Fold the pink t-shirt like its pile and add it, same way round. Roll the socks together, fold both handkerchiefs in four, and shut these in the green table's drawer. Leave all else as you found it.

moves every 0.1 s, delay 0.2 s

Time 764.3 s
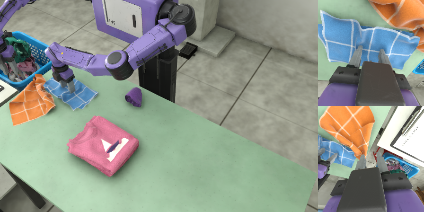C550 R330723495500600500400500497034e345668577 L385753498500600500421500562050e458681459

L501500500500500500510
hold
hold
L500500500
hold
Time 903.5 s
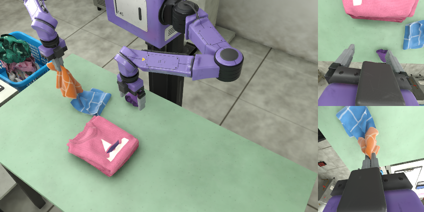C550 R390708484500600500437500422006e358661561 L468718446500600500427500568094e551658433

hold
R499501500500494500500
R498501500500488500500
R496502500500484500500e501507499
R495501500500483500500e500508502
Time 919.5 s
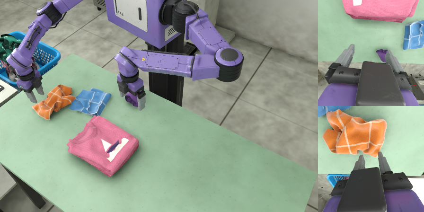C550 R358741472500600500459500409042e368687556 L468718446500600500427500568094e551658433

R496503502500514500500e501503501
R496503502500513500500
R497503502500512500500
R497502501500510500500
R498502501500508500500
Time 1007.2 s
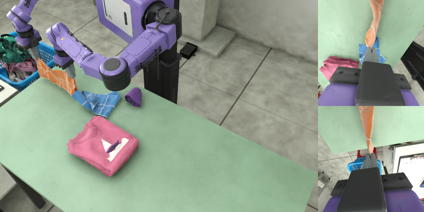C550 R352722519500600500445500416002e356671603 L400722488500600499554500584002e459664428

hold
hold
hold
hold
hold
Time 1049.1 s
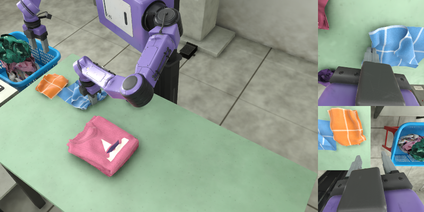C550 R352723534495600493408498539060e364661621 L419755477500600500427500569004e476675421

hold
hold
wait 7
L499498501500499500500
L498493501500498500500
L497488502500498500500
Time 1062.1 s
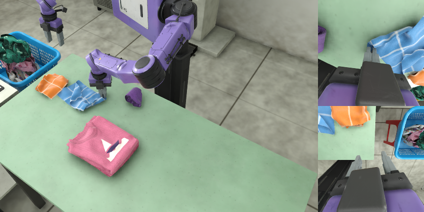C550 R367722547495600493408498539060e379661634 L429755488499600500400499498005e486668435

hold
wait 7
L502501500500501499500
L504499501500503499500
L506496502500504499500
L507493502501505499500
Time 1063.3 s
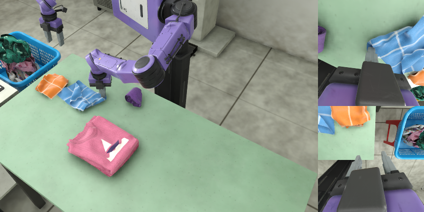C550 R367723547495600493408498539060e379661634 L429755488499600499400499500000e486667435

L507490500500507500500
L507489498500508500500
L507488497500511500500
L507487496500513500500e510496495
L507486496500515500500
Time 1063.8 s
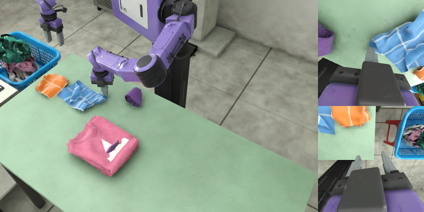C550 R367723547495600493408498539060e379661634 L432751488499600500401499511000e488665433

L507486496500516500500
L507487496500515499500
L506489497500512499500
L504493498500508500500
hold
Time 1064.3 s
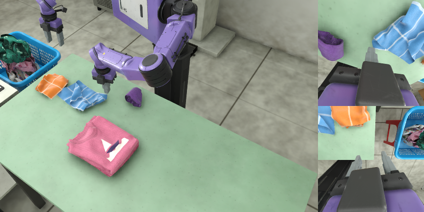C550 R367723547495600493408498539060e379661634 L435745486500600500406500533000e492662431

L500500500500501500500
hold
hold
L492500499500502500513
L484499497500505500525
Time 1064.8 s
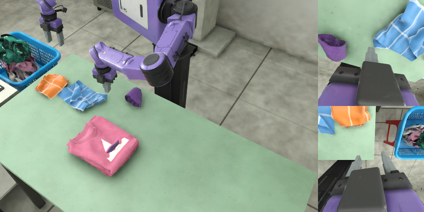C550 R367723547495600493408498539060e379661634 L435744486500600500407500536000e493661431

L476499495500508500500e487504506
L473499494500510500513e487504506
L471500494500511500500e486506507
L470499493500511500513e483505509
L469499493500510500500e484506509
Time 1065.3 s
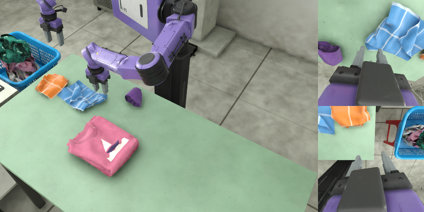C550 R367723547495600493408498539060e379661634 L426744484500600500412500547038e488662433

L471499493500510500513
L474499494500509501500
L479500494500507501509
L484500495500505501500
L490501496
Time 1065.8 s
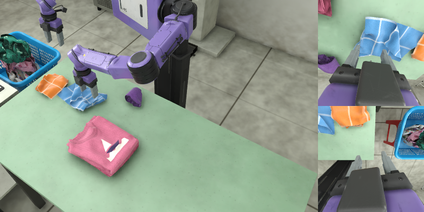C550 R367723547495600493408498539060e379661634 L413743481500600500420500560073e481664437

L495506497
L498511498
L499516498e498511503
L499518499e499513503
L500517500
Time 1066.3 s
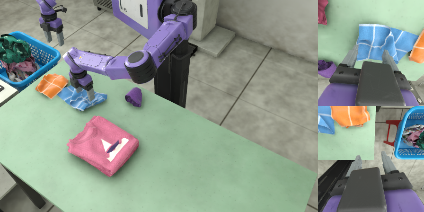C550 R367723547495600493408498539060e379661634 L410747480500600500421500562073e479666439

L500515500
L500512500
L500511500
L500509500
L500508500
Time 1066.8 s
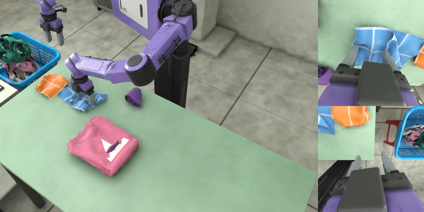C550 R367723547495600493408498539060e379661634 L410753480500600500421500562073e479670440

hold
hold
hold
hold
L500503500500500500494
L499503501500500500490
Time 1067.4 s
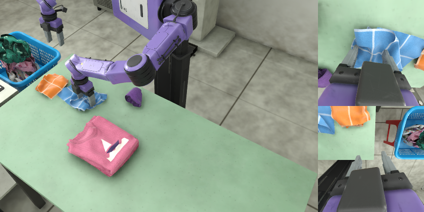C550 R367723547495600493408498539060e379661634 L410755480500600500421500562073e478671440

L498503502
L497503502500500500493
L497503503
L497503503500500500495
L497503503
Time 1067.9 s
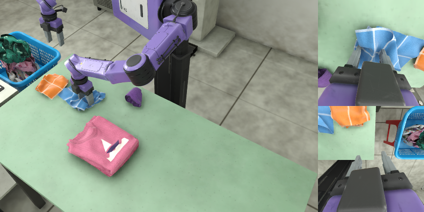C550 R368722547495600493408498539060e379661634 L409755481500600500421500562056e477671441

L497503502500500500495
L496503503e498505503
L496503503500500500495
L496503503
L496503503500500500495
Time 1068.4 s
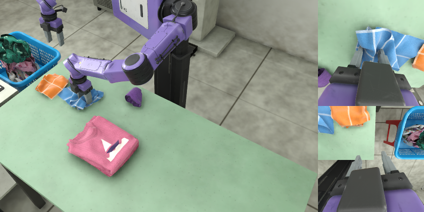C550 R368722547495600493408498539060e379661634 L408755482500600500421500562041e476671442

L496503503
L496503503500500501494
L496503503
L496503503500500500495
L496503503
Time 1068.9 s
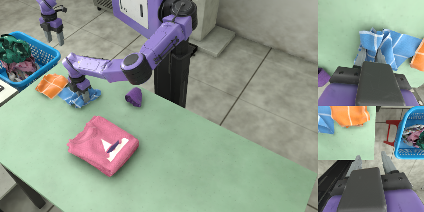C550 R368722547495600493408498539060e379661634 L406755483500600500421500562030e475671443

L496503503500500500495
L497503503
L497503502500500500494
L497503502
L497503502500500500494
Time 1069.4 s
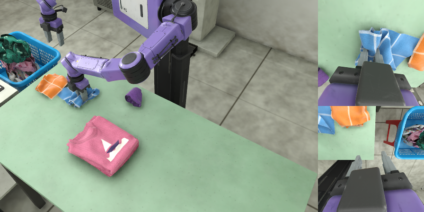C550 R368722547495600493408498539060e379661634 L405755484500600500421500562016e473671445

L497503502
L497503502500500501495
hold
L498503501501500500495
L499503501501499500495
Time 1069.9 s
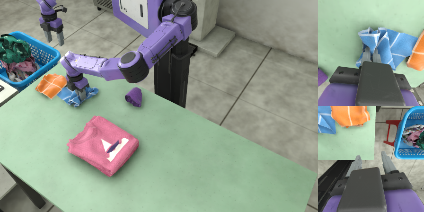C550 R368722547495600493408498539060e379661634 L404755485500600500422500562010e472671445

hold
hold
L499503500500500500500
hold
hold
L500503500
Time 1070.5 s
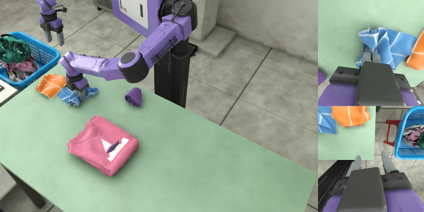C550 R368722547495600493408498539060e379661634 L403755485500600500421500562009e472672446

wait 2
L499499501
L498494501e500500500
L497488502
L497483502
L497481502
L497481502
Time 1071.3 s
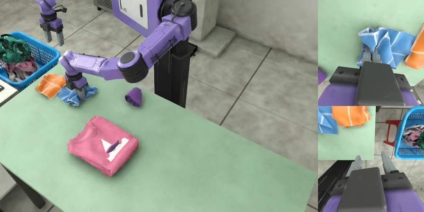C550 R367723547495600493408498539060e379661634 L402752486500600500421500562008e472670445

L497483502
L497487502
L499492501e498499501
hold
hold
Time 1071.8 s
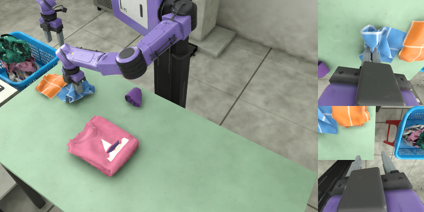C550 R367723547495600493408498539060e379661634 L401745487500600500421500562008e471666445

hold
L500500500
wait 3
Re499496500
hold
Re499492499 Le500500499
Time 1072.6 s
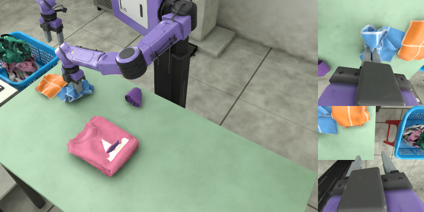C550 R367723547495600493408498539060e379661634 L401744487500600500421500562008e471667445

hold
Re499492499 Le500500499
hold
Re499492499 Le499500500
hold
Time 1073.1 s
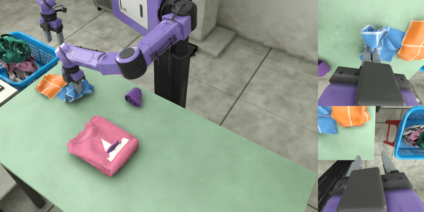C550 R367723547495600493408498539060e379658634 L401744487500600500421500562008e471667445

Re499491499 Le499500500
hold
Re499491499 Le499500500
hold
Re499489498 Le500501500
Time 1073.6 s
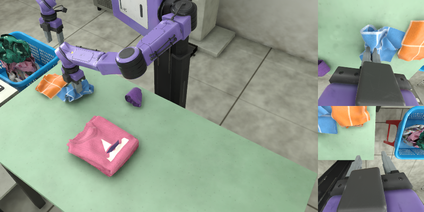C550 R367722547495600493408498539060e379655634 L401744487500600500421500562008e471666445

hold
Re499486497 Le500501500
Re499485496
Re499481495
Re499478493
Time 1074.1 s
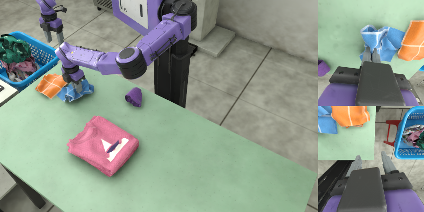C550 R367723547495600493408498539060e378649633 L401744487500600500421500562008e471667445

Re500474493
Re500470489
R500500497498499499500 L499498500500499500500
R499499493494497498500 L497495501500497500500
R498500488490495497500 L495492503500495500500
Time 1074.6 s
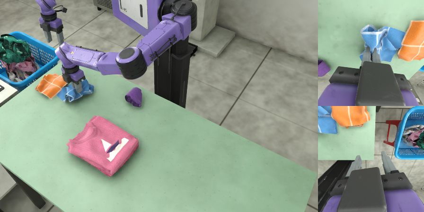C550 R367723547495600493408498539060e378639630 L401744487500600500421500562008e471667445

R497500485487493496500 L494489504500494500500
R498500482486492496500 L493488505500493500500
R500500480484491496500 L492488504500492500500
R500500480483492497500 L492488504500492500500
R501500481483493498500 L491489504500493500500
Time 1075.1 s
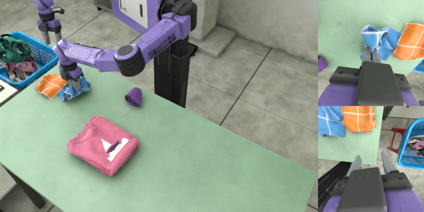C550 R367723541502597476405509530060e379646634 L399740488500600500416500555008e469663447

R503500483484495499500 L491490505500493500500e495497505
R505500485485496500500 L491491505500493500500
R507500487485498502500 L491492505500493500500
R509500489486500504500 L490492505500493500500
R511501490486501505500 L489493505500493501500
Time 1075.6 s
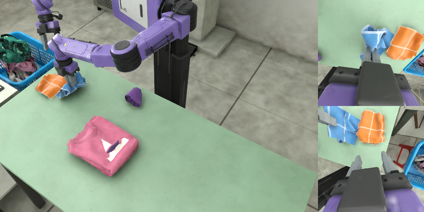C550 R368723533507588453403517517060e383656639 L395736490500600500411500545008e466661450

R512501491486501505500 L489493506500493501500
R513502490485502505500 L490494505500493500500
R514502489484502506500 L490495504500494500500
R515502489484502506500 L491496503500495500500
R515502488483502506500 L493497503500495501500
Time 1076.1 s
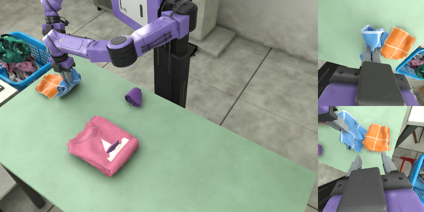C550 R373723528500576435402513515060e393673646 L390732493500600500406500534008e462659454

R515503488483502506500 L496498502
R516503488483502506500 L498499501
R517503489483502506500
R517502489483503506500
R516502489484503506500
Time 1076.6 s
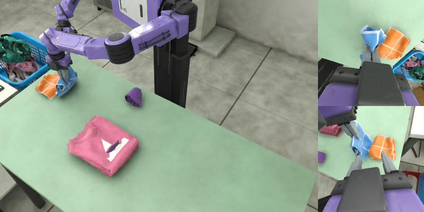C550 R379725523491556418402508516060e407686649 L387731494499600500404499530008e461658455

R516503489485503506500
R515503490485502505500
R514503490486502505500
R513503491487502504500 L500500500500500499500
R512503492488502504500
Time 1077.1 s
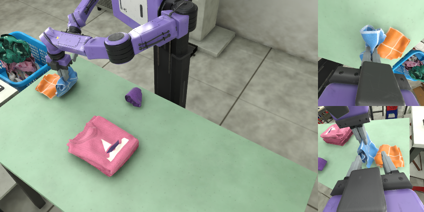C550 R386726518484533407402503518060e420696649 L387731494499600500404499530008e461658455

R511503493489502503500
R510502494490501503500
R507501496493501502500
R504501498
hold
